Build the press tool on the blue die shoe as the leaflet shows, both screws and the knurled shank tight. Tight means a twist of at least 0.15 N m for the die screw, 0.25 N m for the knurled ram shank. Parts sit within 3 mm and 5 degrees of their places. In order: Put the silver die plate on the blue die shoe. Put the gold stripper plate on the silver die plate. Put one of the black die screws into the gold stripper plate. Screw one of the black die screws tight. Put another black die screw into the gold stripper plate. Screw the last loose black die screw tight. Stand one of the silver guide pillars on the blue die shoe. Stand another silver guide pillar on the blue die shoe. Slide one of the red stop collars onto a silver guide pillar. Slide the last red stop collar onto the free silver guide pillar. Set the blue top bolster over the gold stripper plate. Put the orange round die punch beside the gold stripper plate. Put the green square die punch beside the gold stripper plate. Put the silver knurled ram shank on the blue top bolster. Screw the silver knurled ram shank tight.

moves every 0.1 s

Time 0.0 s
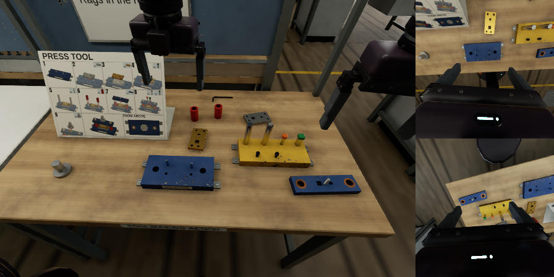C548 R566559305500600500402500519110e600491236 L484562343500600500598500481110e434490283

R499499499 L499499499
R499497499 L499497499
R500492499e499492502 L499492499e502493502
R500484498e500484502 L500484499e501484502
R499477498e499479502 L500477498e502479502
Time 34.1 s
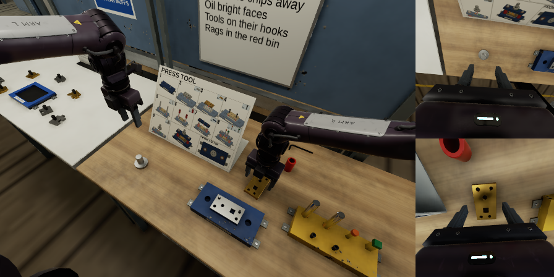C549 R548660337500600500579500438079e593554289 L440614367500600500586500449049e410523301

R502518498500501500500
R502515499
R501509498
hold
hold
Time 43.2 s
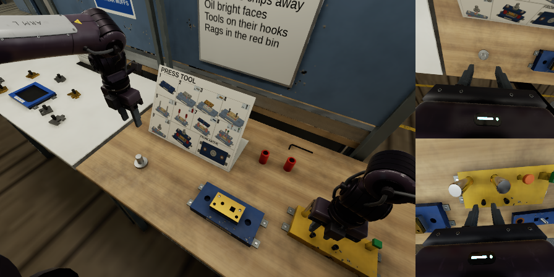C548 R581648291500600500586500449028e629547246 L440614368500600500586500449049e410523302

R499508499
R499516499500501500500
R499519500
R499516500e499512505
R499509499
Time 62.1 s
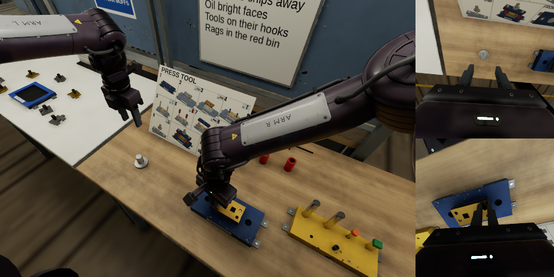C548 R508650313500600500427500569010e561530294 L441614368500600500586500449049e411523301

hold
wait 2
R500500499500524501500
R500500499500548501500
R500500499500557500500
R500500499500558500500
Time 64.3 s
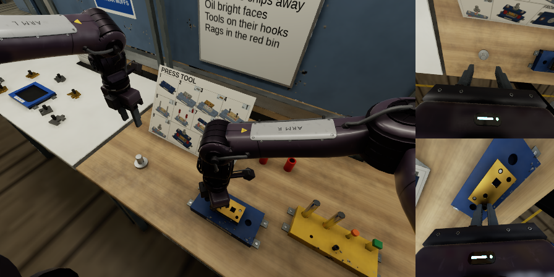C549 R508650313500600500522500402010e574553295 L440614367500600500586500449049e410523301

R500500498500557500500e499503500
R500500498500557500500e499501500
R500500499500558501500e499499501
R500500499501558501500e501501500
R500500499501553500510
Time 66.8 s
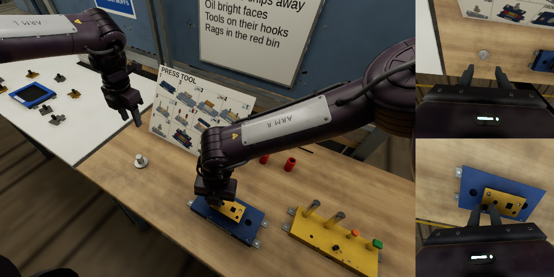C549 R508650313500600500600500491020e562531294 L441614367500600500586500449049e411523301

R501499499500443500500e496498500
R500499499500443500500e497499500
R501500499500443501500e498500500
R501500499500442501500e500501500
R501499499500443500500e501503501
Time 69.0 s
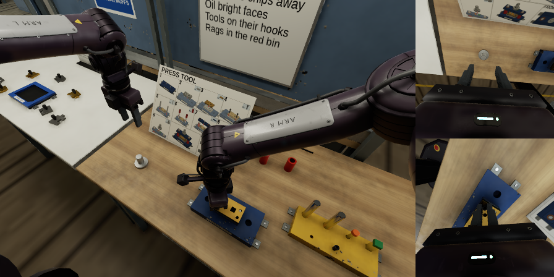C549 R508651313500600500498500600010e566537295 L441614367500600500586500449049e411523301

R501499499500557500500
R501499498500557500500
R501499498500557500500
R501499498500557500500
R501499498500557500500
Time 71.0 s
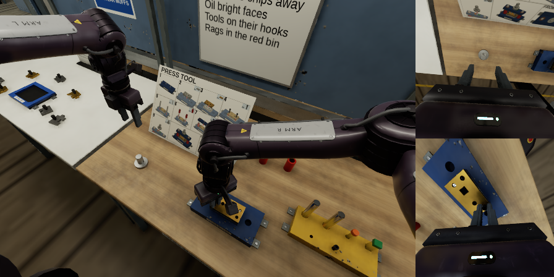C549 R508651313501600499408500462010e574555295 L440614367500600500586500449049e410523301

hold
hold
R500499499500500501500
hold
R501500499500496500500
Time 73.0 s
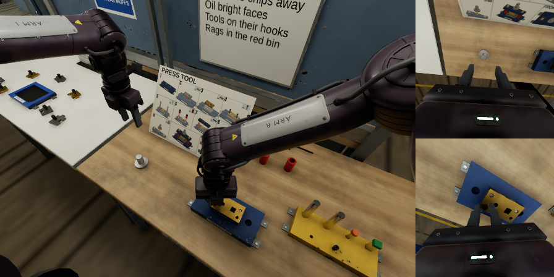C549 R508651313500600499599500513020e561530294 L441614367500600500586500449049e411523301

R501499498501443500500e500503501
R501499499501443500500e499502501
R501499499500443500500e497500500
R500500499500443500500e500501500
R500500499500443500500e501503501
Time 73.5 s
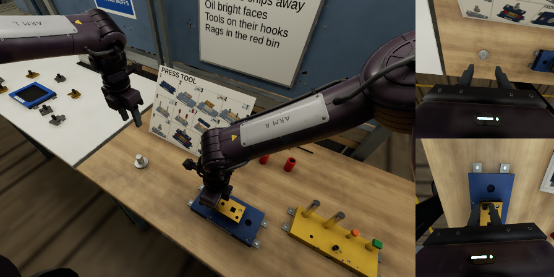C549 R508651313500600500534500594020e561530294 L441614367500600500586500449049e411523301

R501499498500443500500e499500500
R501499499500443500500e499500500
R501499499500443500500e501503501
R501499499500447500480
R501500499500467500500
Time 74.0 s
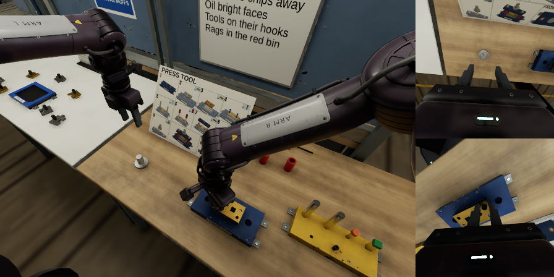C549 R508651313500600500434500575020e560530293 L441614367500600500586500449049e411523301

R501500498500489500500
hold
R501499499500500500500
hold
hold
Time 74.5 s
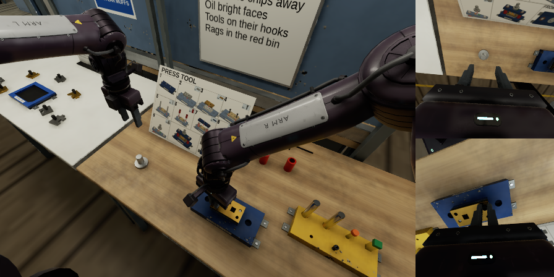C548 R508651313500600500427500568010e559529293 L441614368500600500586500449049e411523301

hold
R501499499500524500500
R501499499500548500500
R501499499500557500500
R501499499500557500500
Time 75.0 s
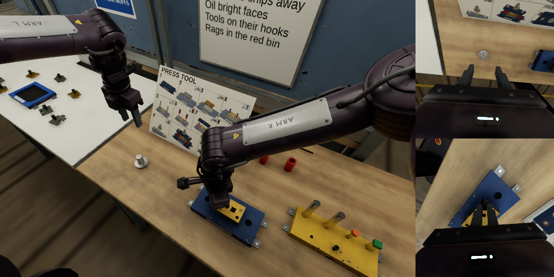C549 R508651313500600500487500599010e564534294 L441614367500600500586500449049e411523301

R501499499500557500500
R501499499500557500500
R501499498500557500500
R501499498500557500500
R501499498500557500500
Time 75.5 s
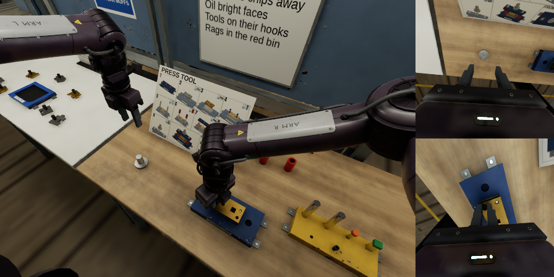C549 R508651313500600500575500566010e571545295 L441614367500600500586500449049e411523301

R501499498500557500500
R501499497500557500500e505515500
R500500497500556500500
R500501497500556500500
R500503497500557500500e502511499
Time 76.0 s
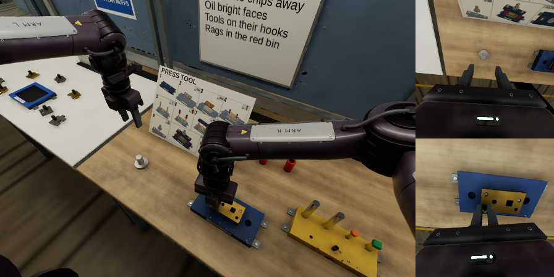C549 R508652313500600500589500454010e574555295 L441615367500600500586500449049e410523301

R500504497500557500500e499506500
R500506497500557500500e498505500
R499507498500557501500e499506500
R499508498500556501500e499505500
R499509498500557501500e498508500
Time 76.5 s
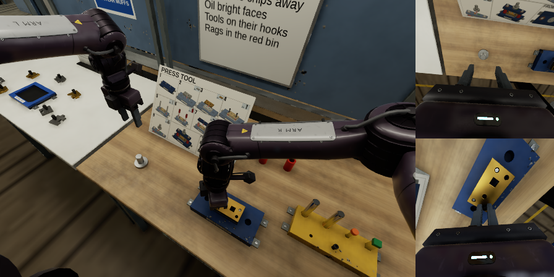C548 R508651314500600501501501400010e574555296 L440614368500600500586500449049e410523302

R499508498499557501500e499505500
R499508498499557501500e499505500
R499508499500557500500e498503500
R499507499500558500500e498507500
R500507499500554501500e501512499
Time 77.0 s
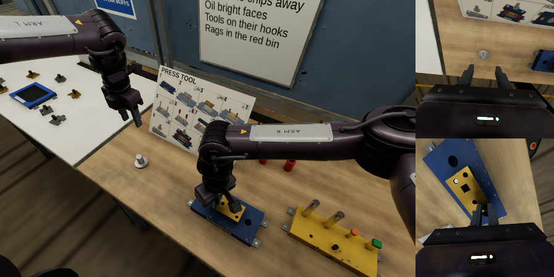C548 R508652314500600500412500452012e574557296 L440614368500600500586500449049e411523302

R500507498500534501500
hold
hold
hold
R500503498
R500500498500499500514
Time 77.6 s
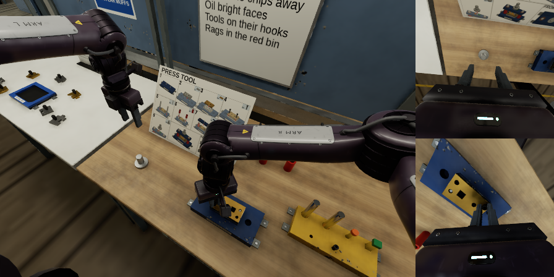C548 R508652313500600500404500471011e575558295 L440614368500600500586500449049e411523302

R500499498
hold
hold
hold
hold
R501500499500500500500
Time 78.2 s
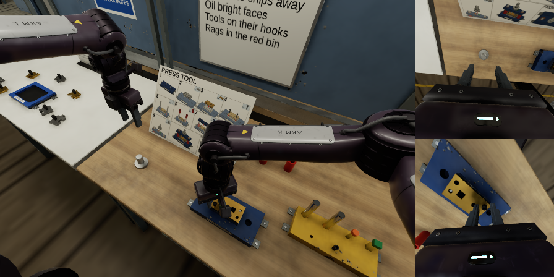C549 R508652313500600500405500470025e575558295 L441614367500600500586500449049e411523301

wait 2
R501499498
hold
R501497499
R504488498e501485501
R510479496500497500503e507471500
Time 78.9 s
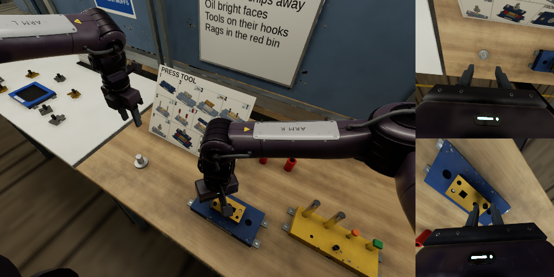C549 R509648313500600500405500469025e575555295 L441614367500600500586500449049e411523301

R522481491500485500500e519472495
R533490487500472500500e530480491
R541497484500467500500e536487487
R545500484500466500500e537488484
R545503483499465500500e537490481
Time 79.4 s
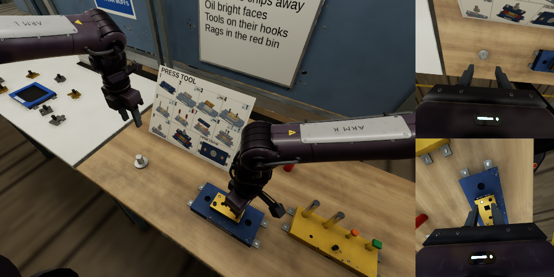C548 R527645306500600500430500429028e591544289 L441614367500600500586500449049e410523301

R545502484500465500500e536490478
R545502483500465500500e536490475
R545502483500465500500e533491473
R546503483500465500500e532493470
R546502483500465500500e534501465
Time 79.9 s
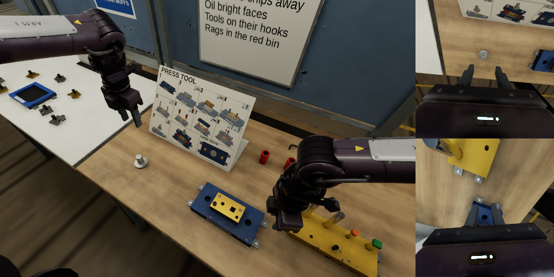C548 R551646298499600500489500401028e611539274 L440614368500600500586500449049e410523301

R545502483500465500500e537513459
R546503483500466499500e534516456
R546503483501465499500e529513453
R545502483501465500500e525512449
R545502483500465500500e519512450
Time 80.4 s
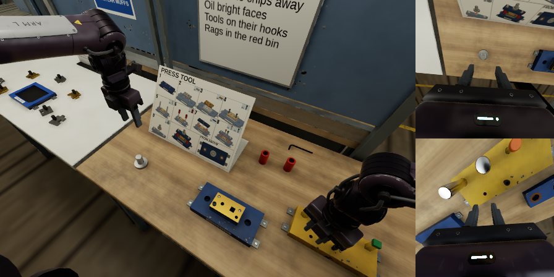C548 R578648288499600500558501418028e629546248 L440614368500600500586500449049e410523302

R544504484500466499500e514513453
R537509487500471499500
R528515490500478500500
R515518494500487500500e502509490
R504518498
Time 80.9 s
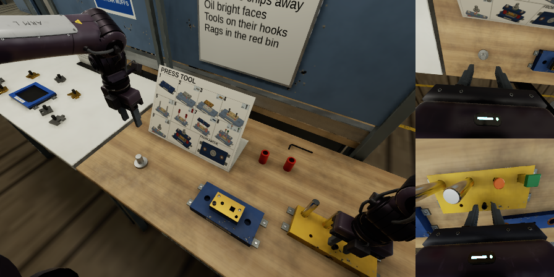C548 R593654283499600500585501448028e633551230 L440614368500600500586500449049e410523302

R500511499
hold
R499499499
hold
hold
hold
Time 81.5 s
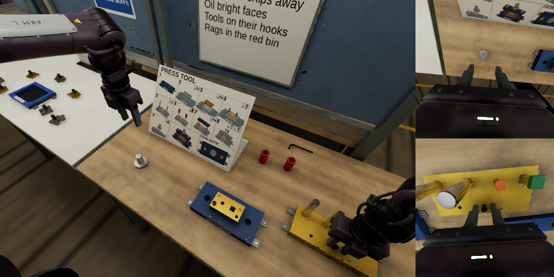C548 R593656283499600500585501448028e633552230 L440613368500600500586500449049e410523302

hold
R498500499
hold
R499499499
hold
hold
R500499499500500500471
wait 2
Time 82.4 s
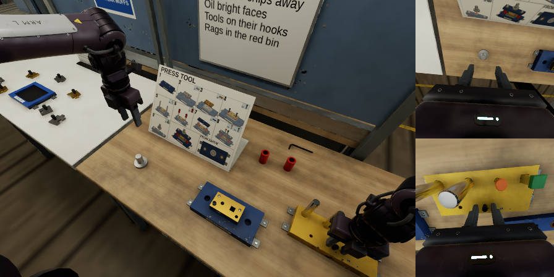C548 R593656283499600500585501448028e633552231 L440613368500600500586500449049e410523302

hold
hold
hold
R499492499
R499479499
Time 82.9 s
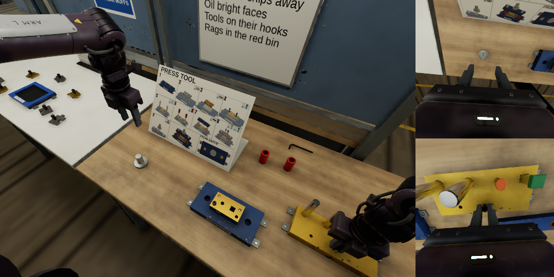C548 R593655283499600500585501448011e633552230 L440614368500600500586500449049e410523302

R498469499
R496464500
R491469501500492499500
R485480503500479499500
R479490506500469500500
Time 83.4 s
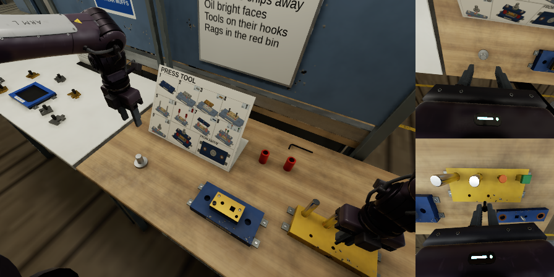C548 R589640284500600500592500461011e633549229 L440613368500600500586500449049e410523302

R474495507500465500500
R472498507500465500500
R472498507500465500500e490491536
R472498507500464500500e489491535
R471499507500464500500e488493534
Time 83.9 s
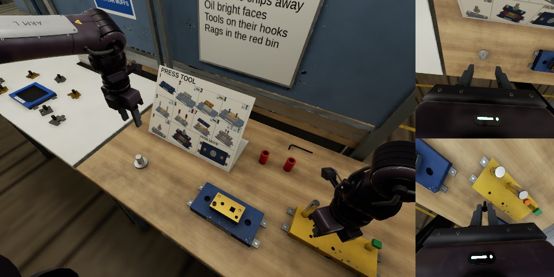C548 R574639289500600500596500528011e629546246 L440614368500600500586500449049e410523302

R472499506500465501500e487494531
R472498507501465501500
R472498508501465500500
R472499507500464500500
R472498507500464500500
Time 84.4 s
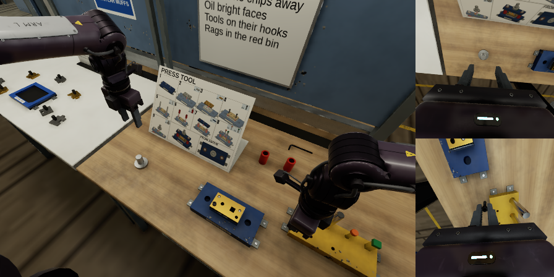C548 R560639293500600500563500578011e621543263 L440614368500600500586500449049e410524302

R472498507500465500500e478493528
R472498506500465500500e476492527
R472498507500464500500
R473499507500464500500
R473499506500465500500
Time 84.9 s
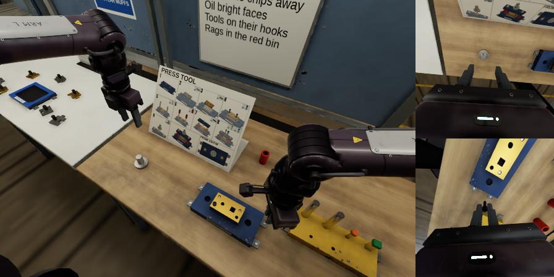C548 R543638297500600500491500600011e608540277 L440614368500600500586500449049e410523302

R473498507501465501500
R473498507501464501500
R473499506500464500500
R475501506500465500500e470492515
R479505505500471500500e475496512
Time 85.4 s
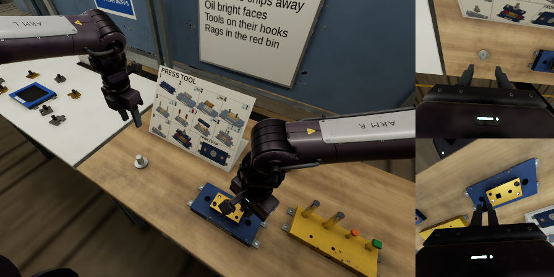C548 R528638301500600500431500572011e593537287 L440614368500600500586500449049e410523301

R487512504501483500500
R494513501500493500500
hold
R501501498
hold
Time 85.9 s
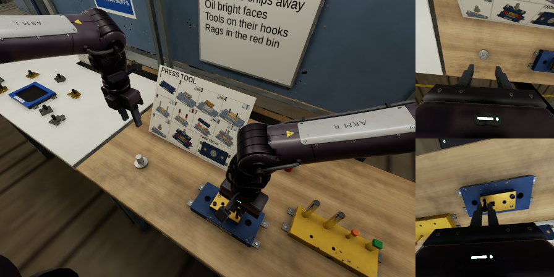C549 R525642303500600500420500560011e588538289 L440614367500600500586500449049e410523301

hold
hold
hold
R502499499
hold
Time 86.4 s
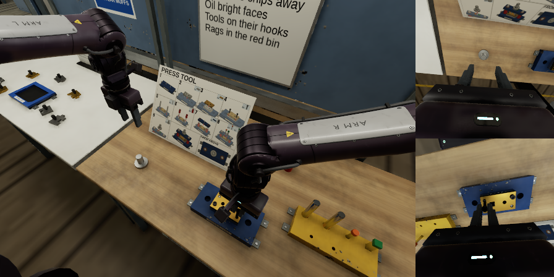C549 R525642303500600500420500560011e589538289 L440614368500600500586500449049e410523301

R502499499500499500500
R501500499
hold
hold
R501502498
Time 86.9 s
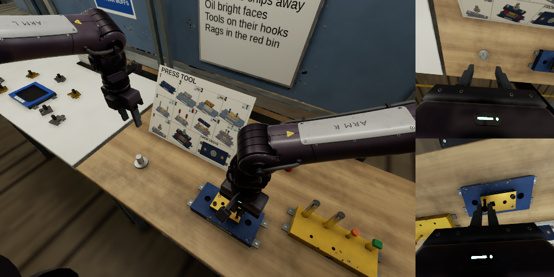C549 R525642303500600500419500559011e589538289 L440614368500600500586500449049e410523301

R501505498
R500506498
R500505499
hold
R501500499501500501500
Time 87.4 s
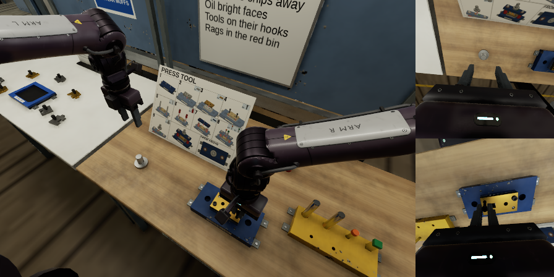C549 R525645303500600500419500559011e588540290 L440614368500600500586500449049e410523301

hold
hold
R500509499
R500517499
R501517498
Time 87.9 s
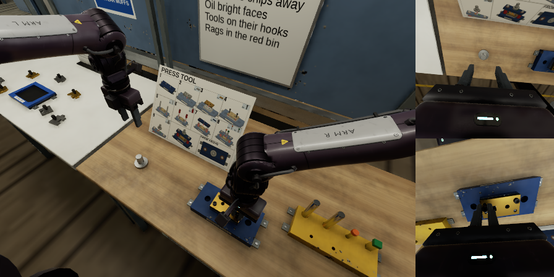C548 R525650303500600500419500559011e588542290 L440614368500600500586500449049e410523301

R501512499
R501506499
hold
hold
hold
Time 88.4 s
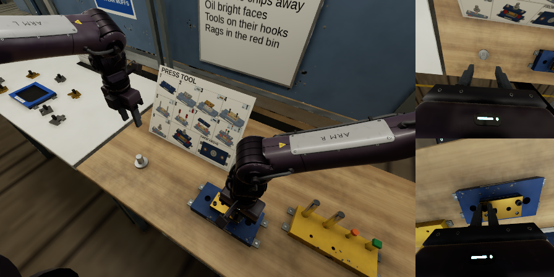C548 R525651303500600500419500559011e587544291 L440614368500600500586500449049e411523302

R501502499500525500500
R501502499500550500500
R501502499500558500500
R502502499500558501500
R502502499500559501500
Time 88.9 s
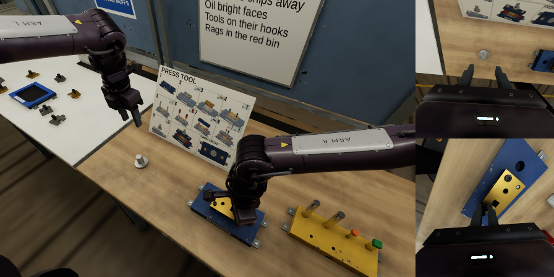C548 R525651303499600500497500600011e590551290 L440614368500600500586500449049e411523302

R502502499500559500500
R502502499500559500500e501512499
R502502499500559500500e500503500
R502502498500559500500e500502500
R501502498500559500500e498500501
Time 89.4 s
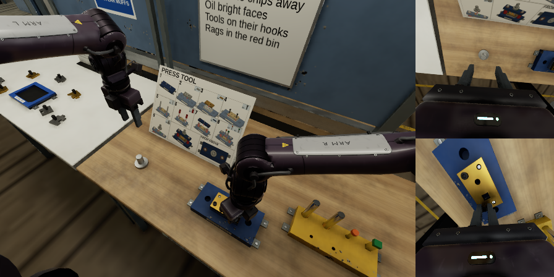C548 R525652303500600501589500547011e592555289 L440614368500600500586500449049e411523302

R501502498499558500500e498501501
R501502498500559501500e499502500
R501502498500559501500e499501500
R501502498500559501500
R501502498500559500500e498501501
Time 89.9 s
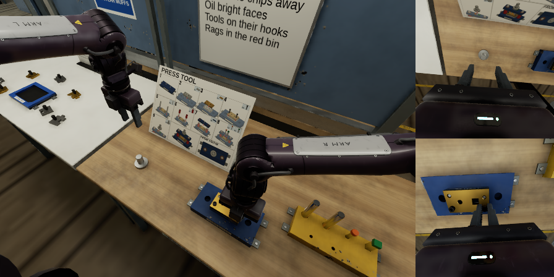C548 R525652303500600501587500451011e592556289 L440614368500600500586500449049e410523302

R501502498499559500500
R500502498500558501500e500501500
R500502498500559501500e500500500
R500502499500559500500e499499501
R500502499500559500500e499499501
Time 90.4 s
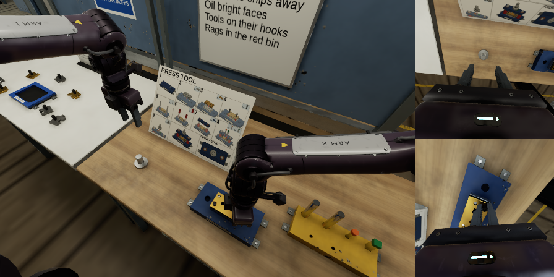C548 R525652303500600500484501401011e591555290 L440614368500600500586500449049e410524302

R500502499500559501500
R500502499500559501500e500502500
R500502499500558501500
R501502499500554501510e502509498
R501502499500534501509
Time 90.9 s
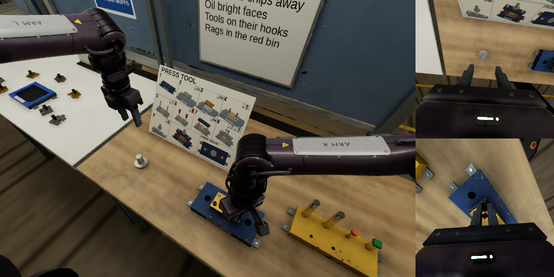C548 R525652303500600500407500463011e592557289 L440614368500600500586500449049e411524302

R501502499500513500500
hold
hold
hold
R500498499500496501500
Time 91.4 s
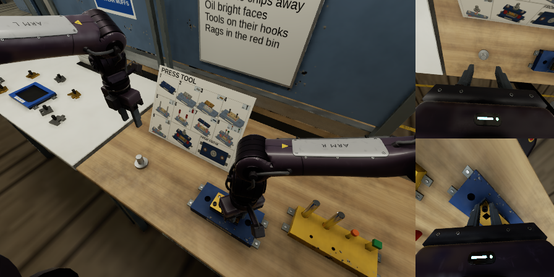C549 R525653303500600500406500467020e592558289 L440614368500600500586500449049e410523301

R500495499500476501500
R501492499500454500500e498483502
R501494499501444500500e495482503
R500498499501443500500e496487503
R501499499500443500500
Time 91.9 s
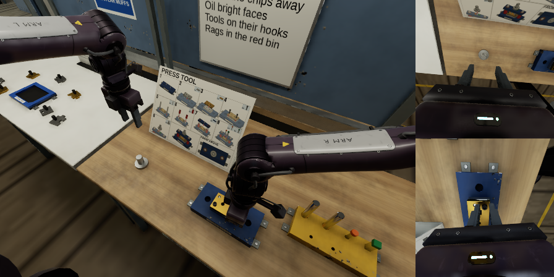C548 R525651303500600500467500406020e591552290 L440615368500600500586500449049e410524301

R501500499500443500500e494486502
R501500498500443500500
R501498499501443500500
R501498499501443500500e491484502
R500500498500443500500
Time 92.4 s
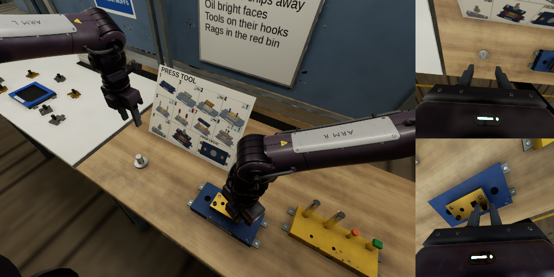C549 R525650303500600500569500427020e588543291 L440614368500600500586500449049e410523301

R500500499500443500500
R501500499500443500500e490485501
R501499499500443500500
R501499499501443500500
R501499498501443500500e488484500
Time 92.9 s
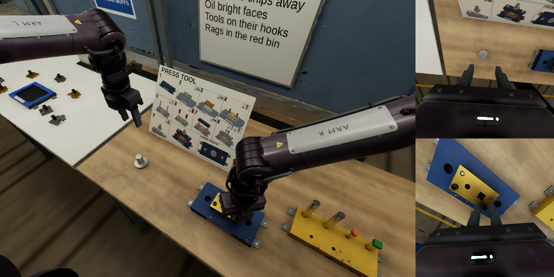C549 R525650303500600500599500517020e582535291 L440614368500600500586500449049e410523301

R501499499500443500500
R500500499500443500500
R500500499500443500500
R501499499500443500500e493492499
R501499499500443500500e496496499
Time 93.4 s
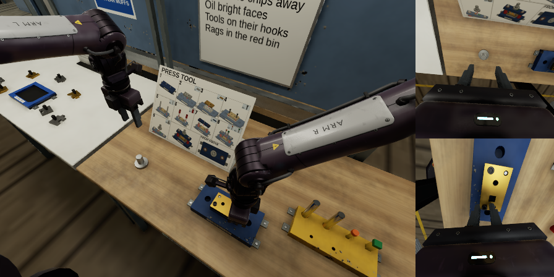C549 R525650303500600500520500598020e576527291 L440614368500600500586500449049e411523301

R501500498500443500500e499499500
R501499498500443500500e500502501
R500499499500442500500e500501501
R500500499500446500479e502503501
R501500499500467500500
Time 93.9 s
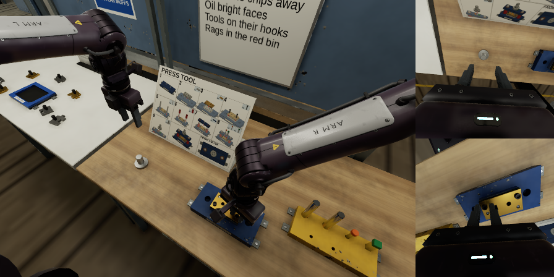C548 R525651303500600500431500573020e576527291 L440614368500600500586500449049e410523301

R501499499500489500500
hold
hold
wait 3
R500499499500524500500
R500499499500549500500
